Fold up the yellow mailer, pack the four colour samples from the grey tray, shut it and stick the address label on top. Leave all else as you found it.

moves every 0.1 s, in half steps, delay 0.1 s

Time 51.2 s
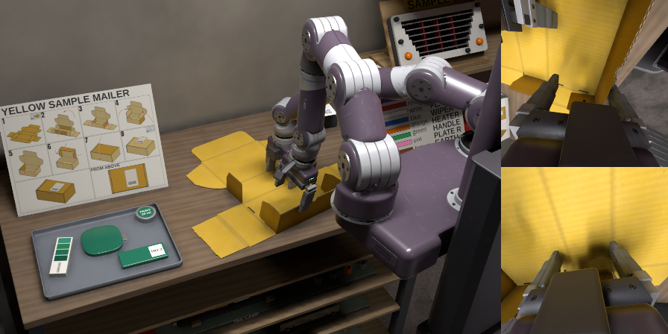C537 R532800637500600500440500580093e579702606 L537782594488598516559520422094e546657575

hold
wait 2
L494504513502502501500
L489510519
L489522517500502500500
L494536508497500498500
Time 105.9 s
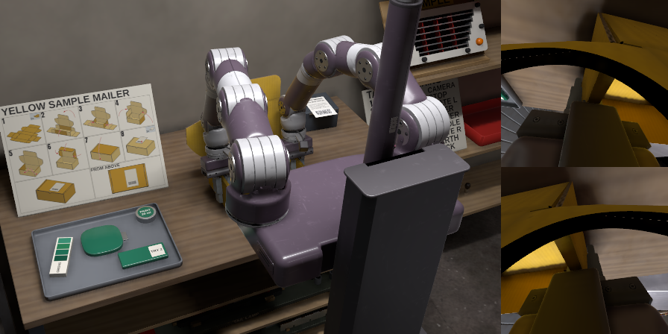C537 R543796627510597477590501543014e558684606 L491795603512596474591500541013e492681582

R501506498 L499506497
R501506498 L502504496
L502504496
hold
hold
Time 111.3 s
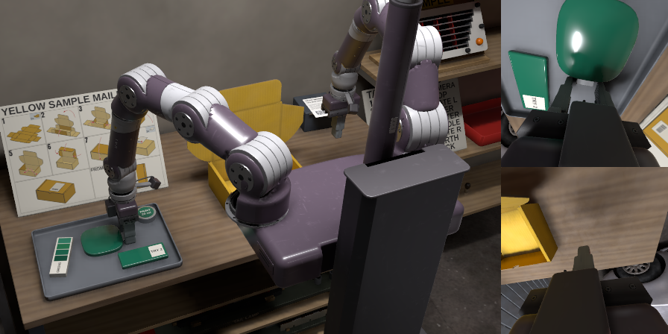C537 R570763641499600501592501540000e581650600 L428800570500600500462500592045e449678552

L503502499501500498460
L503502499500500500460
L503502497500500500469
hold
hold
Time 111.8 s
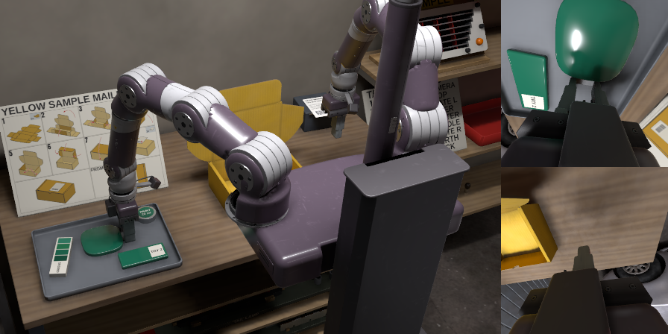C537 R570763641499600501592501540000e581650600 L428800570500600500461499592031e449678552

hold
L502488496
L502468496
L500438500
L503414499
L506396501
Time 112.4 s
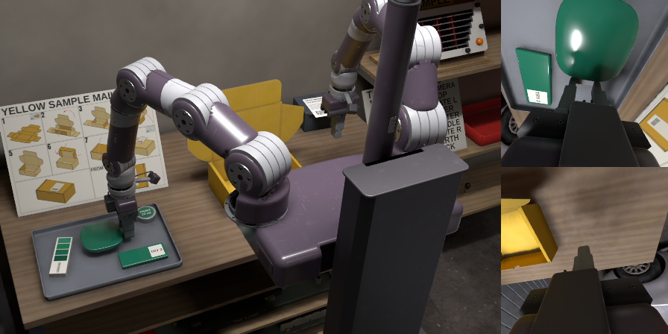C537 R570763641499600501592500540000e581650600 L428794570500600501461499592031e450672551

L512392503
L532408517
L556434532
L582466551498500499500
L601486562
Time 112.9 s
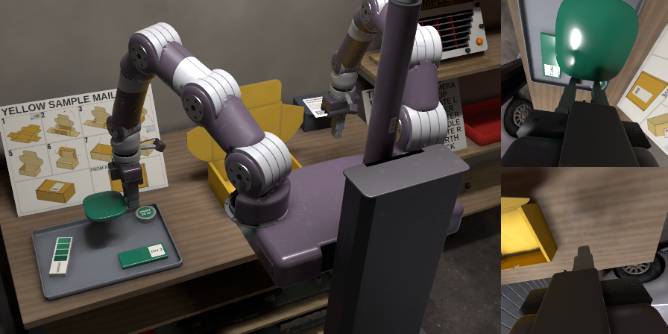C537 R570763641499600501592500540000e581650600 L434770573500600501461499592031e459652550

L612498567
L617500567
L617502567501498498500
L615500566
L614500568
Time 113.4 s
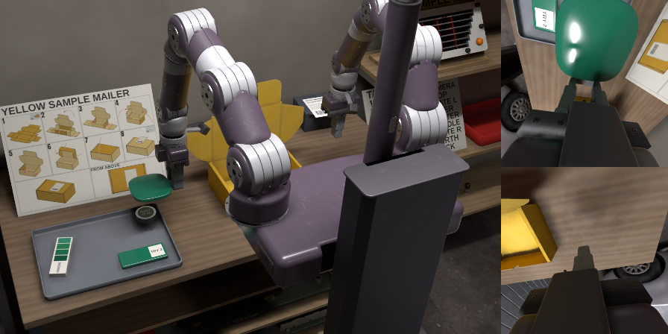C537 R570763642499600501592500540000e581650600 L462769591500600500460500592031e478650563

L614502568
L616502569
L614502568
L614502568
L614502568502498501500
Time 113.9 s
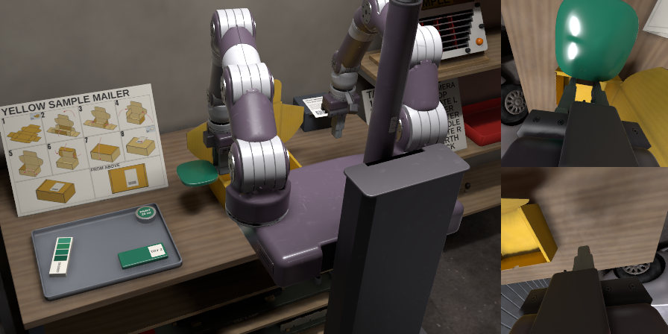C537 R571763642499600501592501540000e581650600 L492770608500600500460500592031e498653573

L608500563
L596500555
L569500541
L543500526
L519500511501500498500
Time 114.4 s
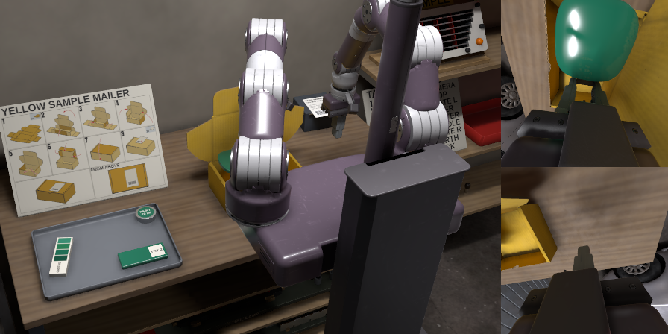C537 R571763642499600501592501540000e581650600 L517771624499600500459500591031e515661578

L506498501
hold
hold
hold
hold
hold
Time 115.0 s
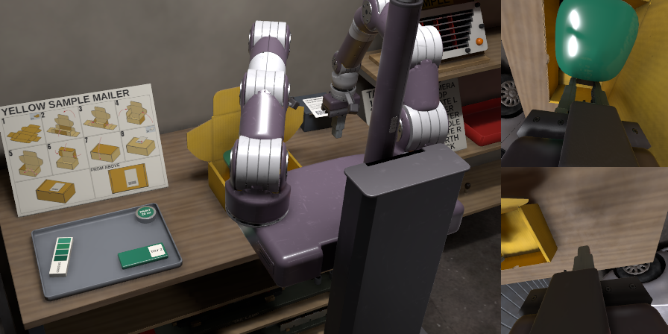C537 R571763642499600501592501540000e581650600 L520771625500600500459500591031e516662578

L497498497
hold
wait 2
L499514497500498500500
L499534497
L499560497
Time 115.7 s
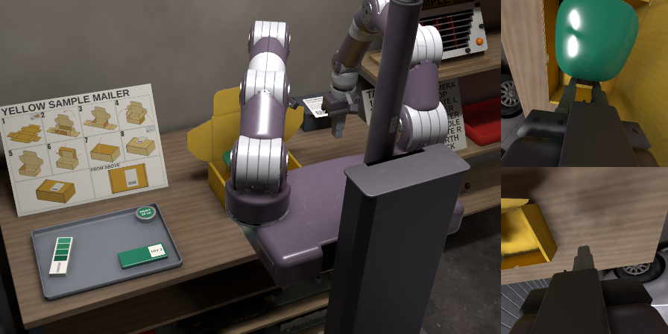C537 R571763642499600501592501540000e581650600 L520772625500600500459500591031e516663579

L500580496
L500586496
L499580497
L501566498
L499552497
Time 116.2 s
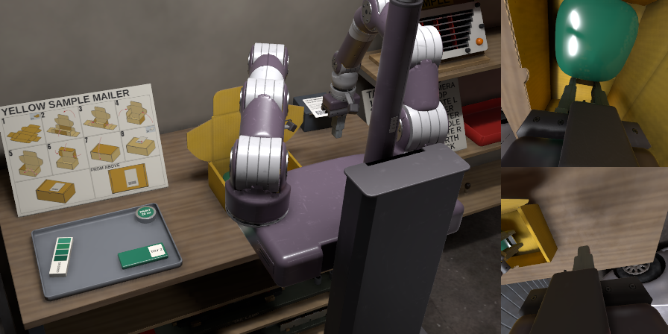C537 R571763642499600501592501540000e581650600 L520792625500600499458501591031e516679583

L499532497
L499516497
hold
hold
hold
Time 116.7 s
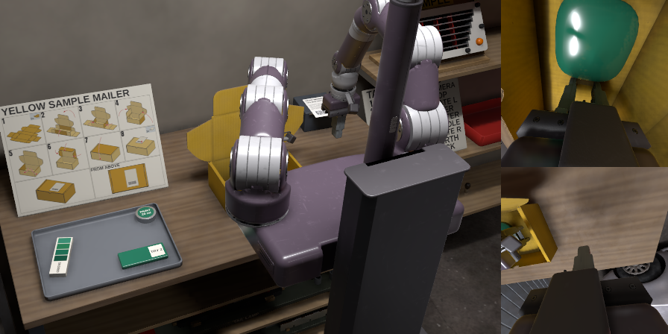C537 R571763641499600501592501540000e581650600 L520800625500600500458500591031e516686583

L500498496500500500508
L500494496500500500511
L499470497
L498442499
L499414497
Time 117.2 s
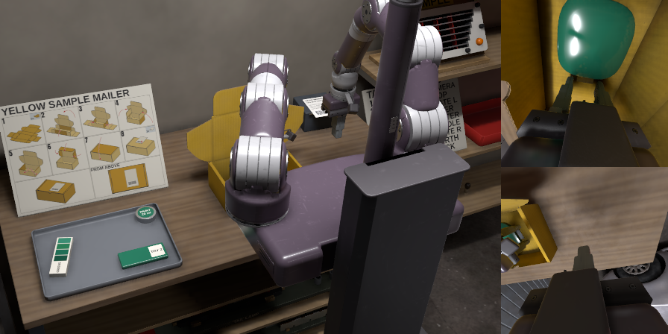C537 R571763642499600500592501540000e581650600 L520796625500600501458499591042e516684583

L498398495
L488402492498508499500
L474420486498520499494
L452450476498538499500
L430478466497554501496
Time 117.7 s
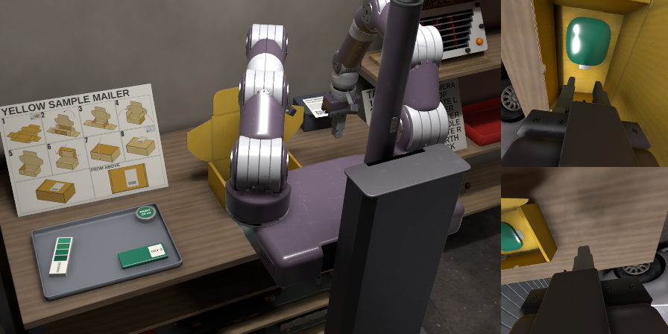C537 R571763642499600500592501540000e581650600 L516774624500600501468499595036e514664579

L419496461499564502500
L415500459500568500495
L415500459500568500500
L415500461500568500496
L415500459499568502500
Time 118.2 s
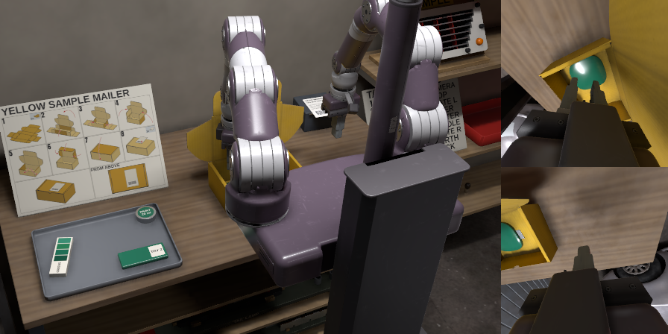C537 R571763642499600501592501540000e581650600 L495773614501600501525499597023e502658575

L415500459499566502495
L415500459499566502500
L415500461500568500495
L415502461500568500500
L417502460499568502496
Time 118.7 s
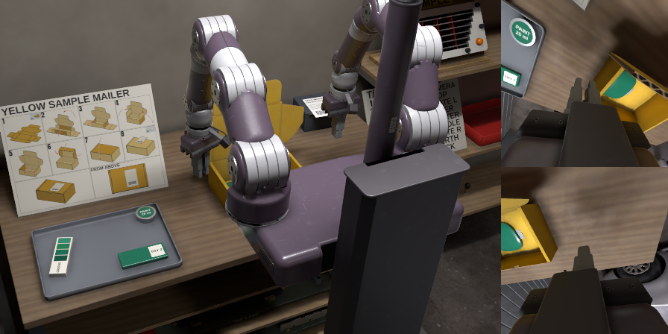C537 R571763641499600501592501540000e581650600 L473773605501600501576499564013e487656570

L417500460499566502500
L416500462499566502500
L416502462499568502500
L418504462499566502492
L426510466500560500500
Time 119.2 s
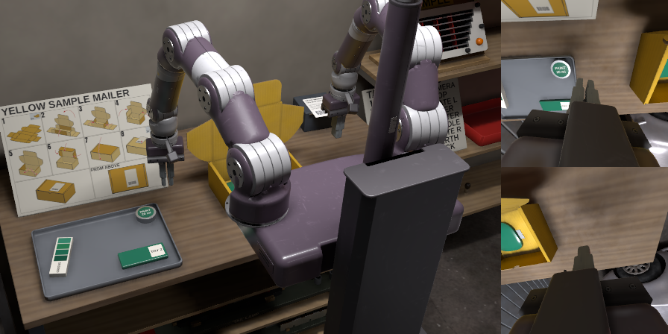C537 R570763641499600501592501540000e581650600 L451774595501600500600499509000e472658564

L435520470502552501500
L453542478501538503500
L474558486499522502500
L489556495499510502500
L498542499
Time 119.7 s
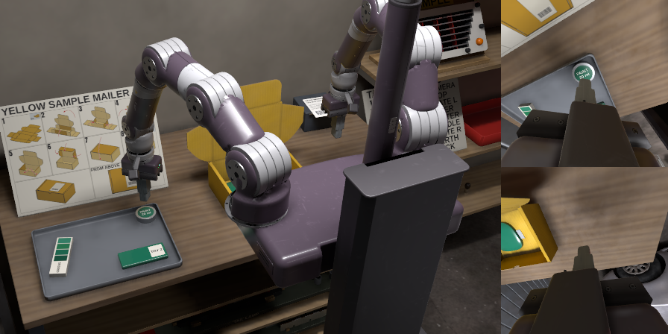C537 R570763641499600501592501540000e581650600 L438784589501600500597499474000e462666560

L503522499
hold
hold
hold
hold
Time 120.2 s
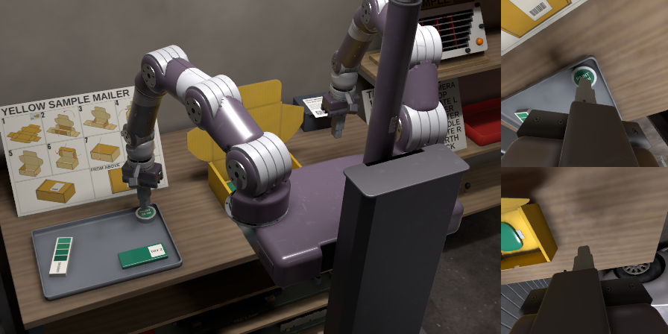C537 R570763641499600501592501540000e581650600 L438789589500600500596500473000e461671561

hold
hold
hold
L503498499
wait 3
L501502498500480500500
L501508498500460500500
L501512498500450500500
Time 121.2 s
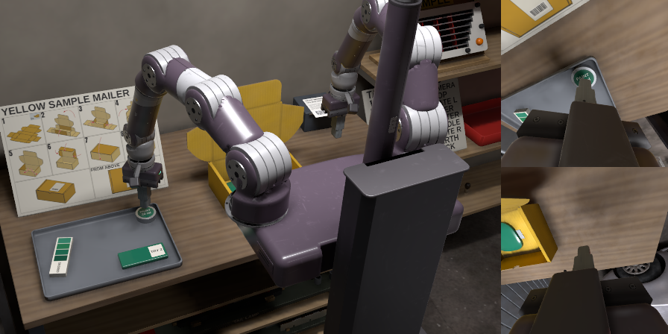C537 R570763641499600501592501540000e581650600 L438789589500600500598500478000e461671562

L501514498500446500500
L503514497500446500500
L503512497500448500500
L501510498500454500500
L501512498499464502500
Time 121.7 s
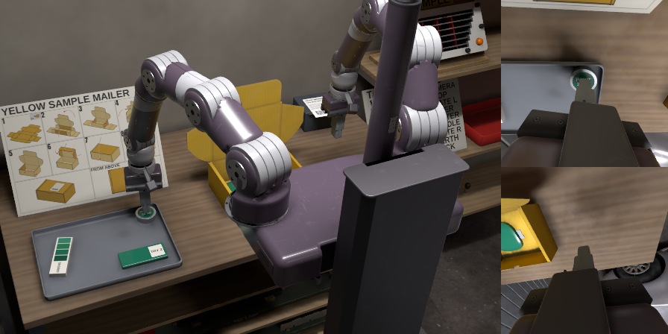C537 R570763641499600501592501540000e581650600 L438793589501600500597499525000e461675562

L501512498499480502500
L501508498502492501500
L498502495
L493502490
L491502487
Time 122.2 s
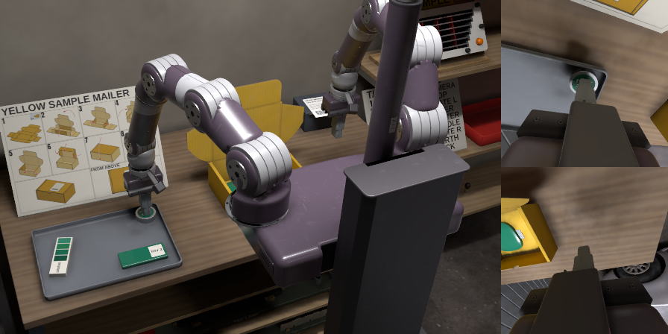C537 R571763641499600501592501540000e581650600 L438795589500600501591500542000e460677562

L489502486
L491502487
L492502488
L495494491
L499486493
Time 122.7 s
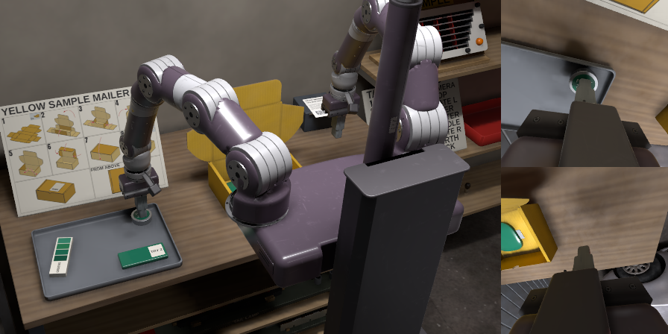C537 R571763641499600501592501540000e581650600 L435795587500600501591500542000e458677561

L499480497
L501482498500502500510
L503482499
L503484499500500500533
L501486498
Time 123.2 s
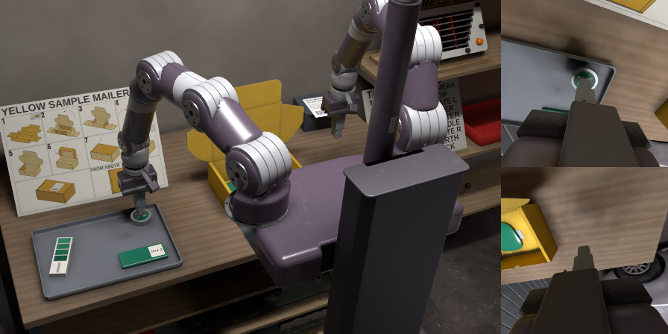C537 R570763641499600501592501540000e581650600 L435791586500600501591500542000e459673560

L500486500500500500540
L501490498500500500540
L501496498500500500536
hold
hold
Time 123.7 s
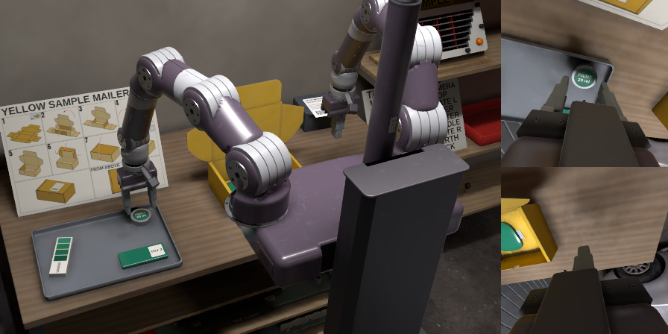C537 R570763641499600501592501540000e581650600 L435789586500600500591500542070e459671559

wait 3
L503508499
L502520501
L502530501
L500536500
L500532500
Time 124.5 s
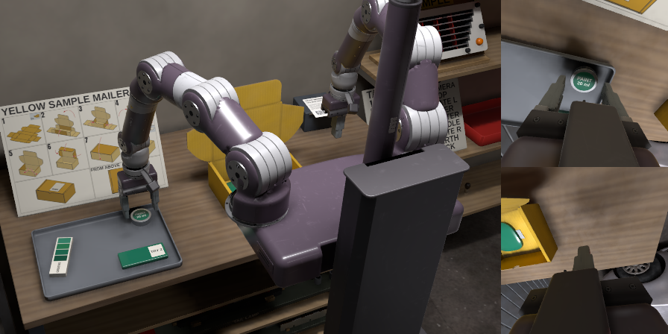C537 R570763641499600501592501540000e581650600 L435793586500600500591500542070e458675560

L501524498
L503512499
hold
hold
L501498498500500500460
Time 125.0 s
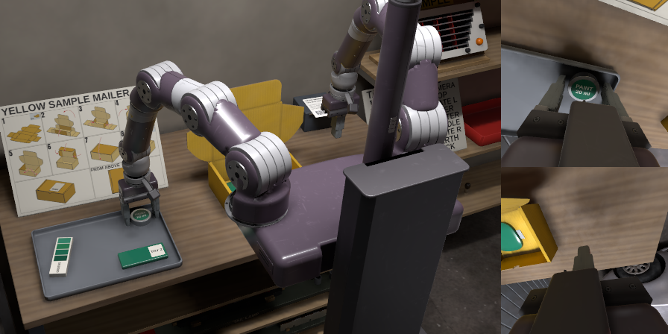C537 R570763641499600501592501540000e581650600 L435799586500600500591500542070e458680561

L501498498500500500460
L501498498500500500460
L501498498500500500490
L501498498500500500490
L501498498500500500490
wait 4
L501482498
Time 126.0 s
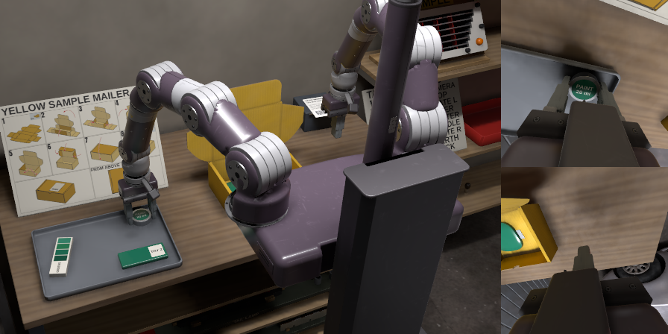C537 R570763641499600501592501540000e581650600 L435799586500600500591500542053e458681561

L501460498
L501428498
L504404500
L512392503500496500500
L524394509498488499500
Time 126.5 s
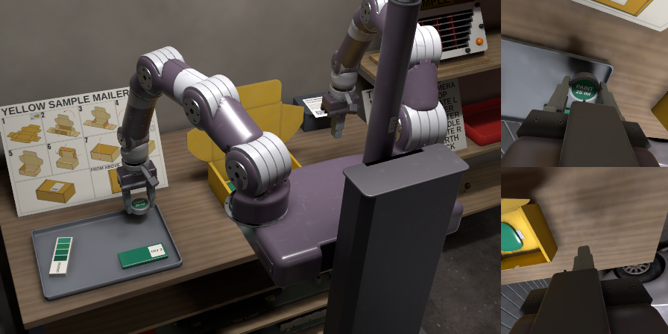C537 R570763641499600501592500540000e581650600 L435786586500600501591500542053e460669559

L552422522498474499500
L583454536498462499500
L608480547498450499500
L622494556501442498500
L628502557501440498500
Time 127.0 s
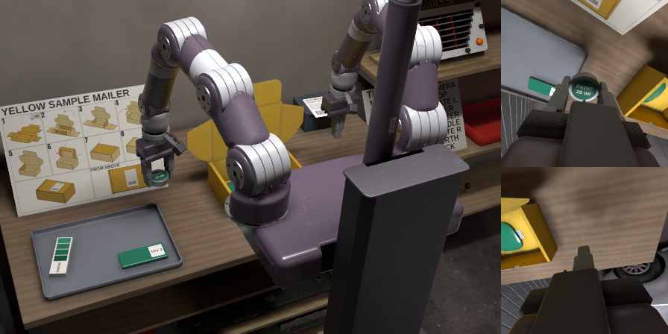C537 R570763641499600501592500540000e581650600 L451769594499600500577501564053e473653561

L630502558501440498500
L631502556501438498500
L628502557501438498500
L627502559503438499500
L628502557503440499500
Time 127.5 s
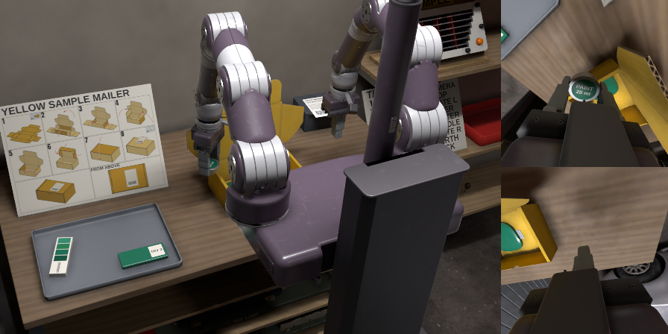C537 R571763641499600501592500540000e581650600 L484770609499600500531501595053e494654571

L630502558501438498500
L626502556501440498500
L620502555501442498500
L608502548503448499500
L583502536503460499500
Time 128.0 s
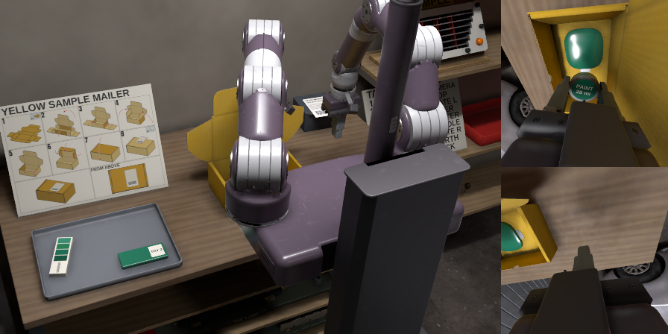C537 R571763642499600501592501540000e581650600 L517770624499600499478501597053e514661577

L552500522503476499500
L524500509501488498500
hold
hold
hold
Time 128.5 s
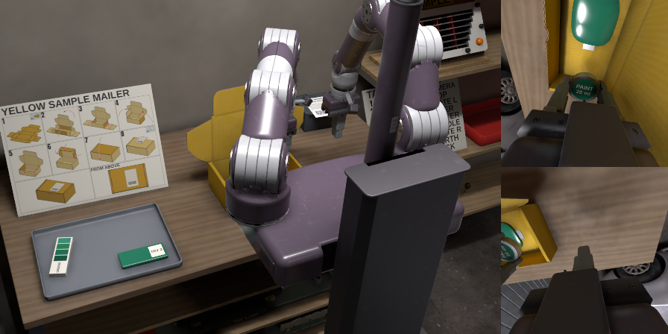C537 R571763642499600501592501540000e581650600 L529771629500600500458500591053e522666579

hold
hold
hold
L497498497
hold
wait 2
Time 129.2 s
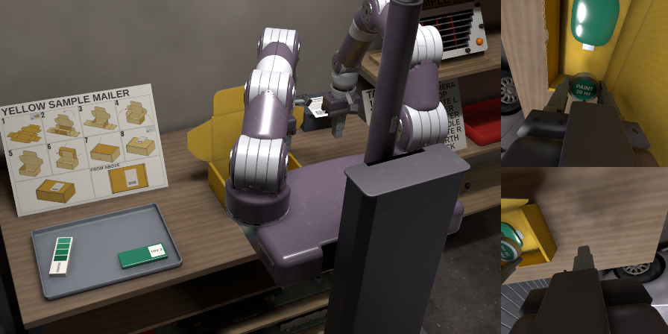C537 R571763642499600501592501540000e581650600 L529771629500600500458500591053e521666579

L499512497
L499532497
L499560497
L499578497
L499582497
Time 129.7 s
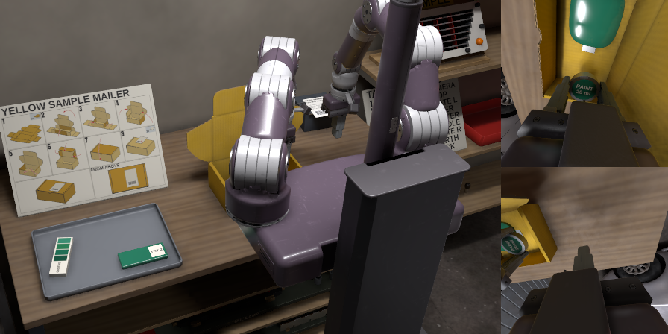C537 R571763642499600501592501540000e581650600 L529780629500600499458501591053e522672580

L499576497
L500564496
L499550497
L499532497
L499516497
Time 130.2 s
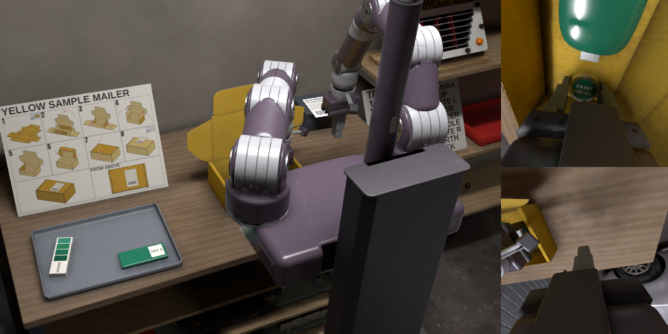C537 R571763642499600501592501540000e581650600 L529798629500600499458500591053e522688582

hold
L499500497
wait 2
L499496497
L499496497500500500510
L499494497
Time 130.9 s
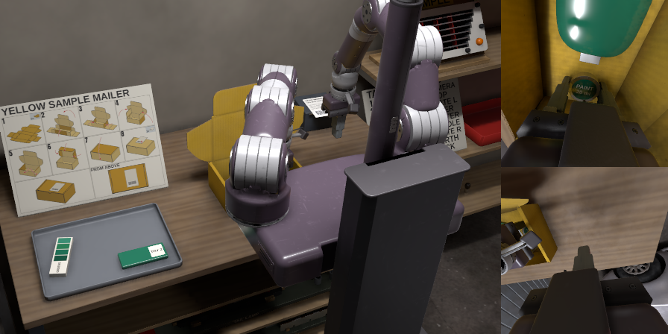C537 R571763642499600501592501540000e581650600 L529799630500600500458500591053e522690583

L499488497
L499452497500500500503
L499414497
L498390495
L491392487
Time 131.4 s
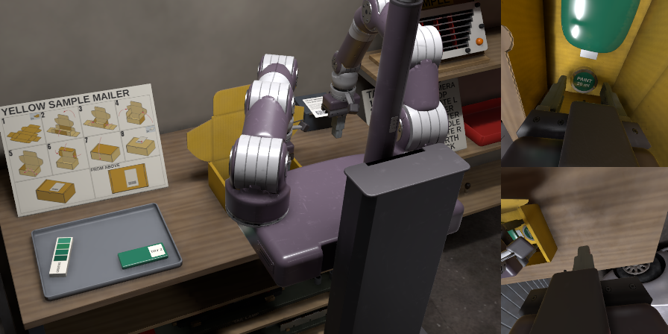C537 R571763642499600500592501540000e581650600 L529790630500600500458500591066e522682582

L464418464
L434454439
L410482414498502499500
L398494405
L393500398
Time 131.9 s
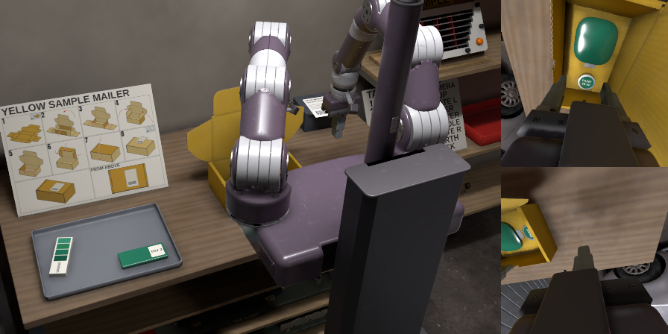C537 R571763642499600500592501540000e581650600 L517773619500600501459499591066e514660576

L393500398
L395500399499502502500
L395502399499502502503
L395502399
L396502401497500501500
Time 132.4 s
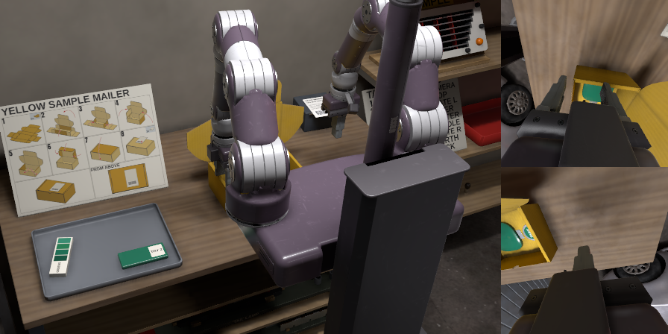C537 R571763641499600500592501540000e581650600 L489773594501600501460499592069e495651567

L396500401
L397502400
L396502401499502502500
L396502401
L402506407
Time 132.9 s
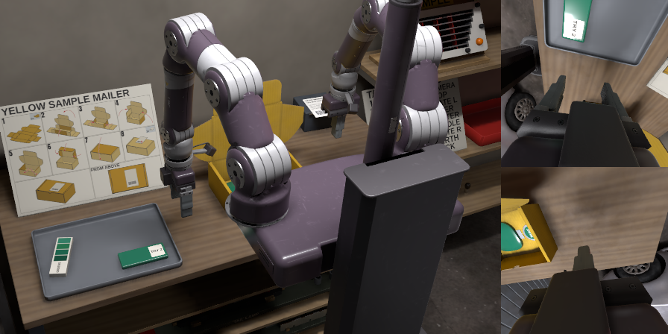C537 R570763641499600501592501540000e581650600 L462774569501600501461499592069e472649553

L413518416
L436542438
L462562463
L483560484
L496546494
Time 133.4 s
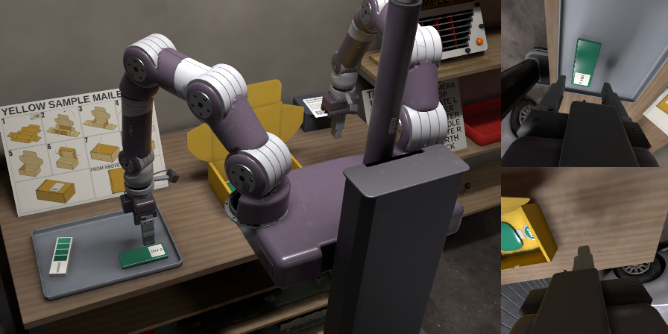C537 R570763641499600501592501540000e581650600 L442782551501600501461500592069e456657541

L502524496
L503508497
hold
hold
hold
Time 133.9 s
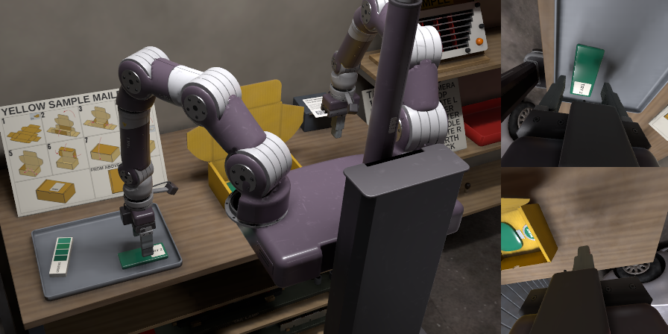C537 R570763641499600501592501540000e581650600 L441789550500600500461500592069e453663542

hold
hold
hold
L503498499
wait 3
L500510500500502500500
L498522499
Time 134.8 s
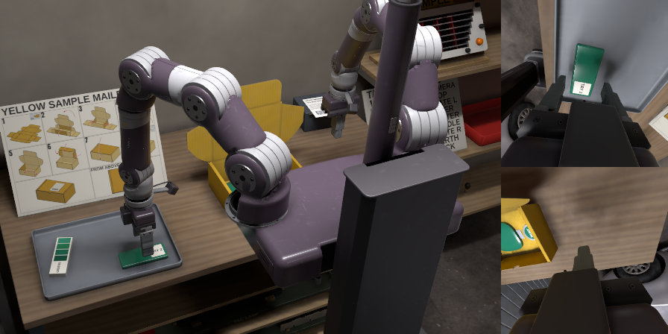C537 R570763641499600501592500540000e581650600 L442789551500600500461500592069e453663542

L499532497500502500500
L496536498500502500500
L499534497
L501526498
L503514499
